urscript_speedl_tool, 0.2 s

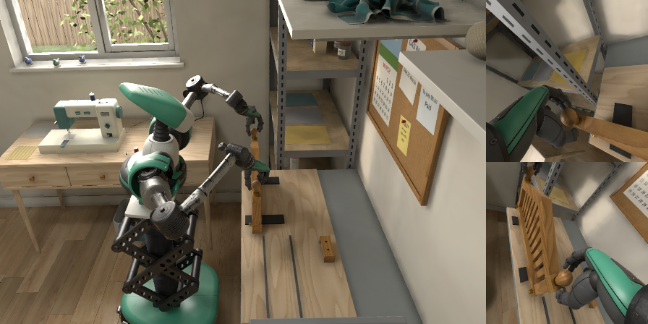R 21 928 1348, -1 100 0, 71 0 70, 46, tips 15 16 124, 24 77 125, 6 78 125, -10 40 66, -22 39 60. L 25 932 1800, 0 100 -1, -72 0 -70, 46, tips 15 -16 124, 24 -77 125, 6 -77 125, -10 -40 66, -22 -39 59. Base. Camera 1185, -2 52 85, 100 3 0

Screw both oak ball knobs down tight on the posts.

speedl(in_tool([0.004, -0.005, -0.001, 0.00, 0.00, 0.22]), a=5) # right
rq_move(166) # right
set_thumb([0.000, 0.020, 0.002]) # right
set_index([0.000, -0.020, 0.000]) # right
set_middle([0.000, -0.020, 0.000]) # right
set_ring([0.000, 0.000, 0.000]) # right
set_little([0.000, 0.000, 0.000]) # right
speedl(in_tool([0.002, 0.004, -0.002, 0.00, 0.00, 0.18]), a=5) # left
rq_move(165) # left
set_thumb([0.000, -0.020, 0.000]) # left
set_index([-0.002, 0.018, 0.000]) # left
set_middle([0.000, 0.020, 0.000]) # left
set_ring([0.000, 0.000, 0.000]) # left
set_little([0.000, 0.000, 0.000]) # left
set_base([0.000, 0.000, 0.00])
